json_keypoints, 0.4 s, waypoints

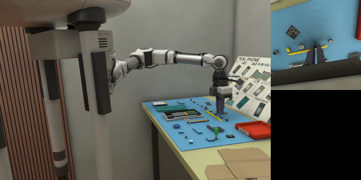R 690 -268 32, 0 0 -100, -60 -80 0, 7. Base. Camera -228 -652 346, 69 69 -20, 70 -72 -6
{"arm": {"points": [689.6, -267.5, 152.4, 698.1, -256.9, 32.4, 681.8, -278.6, 32.4]}, "base": [0.0, 0.0, 0.000]}

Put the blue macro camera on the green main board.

{"arm": {"points": [681.2, -207.8, 164.6, 689.0, -198.1, 44.6, 674.3, -217.8, 44.6]}, "base": [-0.1, 0.0, 0.000]}
